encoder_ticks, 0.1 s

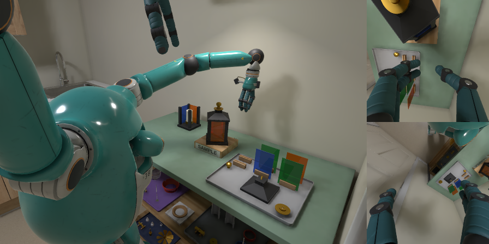R joints -6 146 82 87 -38 116 152, 237 -178 550, 25 0 -97, 0 100 0, 126, tips 0 -75 146, 12 74 147, -12 74 147. L joints 106 65 -89 53 -70 99 60, 559 394 237, -7 -4 -100, 65 76 -8, 29, tips 0 24 146, 12 -23 146, -12 -22 147. Torso joints 477. Base. Camera 278 -582 561, -2 92 -38, 100 2 0
1982,3714,2986,3042,1621,3363,3777,126,0,-75,146,12,74,147,-12,74,147,3259,2793,1039,2654,1249,3176,2730,29,0,24,146,12,-23,146,-12,-22,147,477,0,0,2048

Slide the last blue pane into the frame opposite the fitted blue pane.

1982,3713,2986,3042,1621,3363,3777,126,0,-75,146,12,74,147,-12,74,147,3270,2737,1017,2666,1273,3145,2791,29,0,23,146,12,-23,146,-12,-22,147,477,0,0,2048
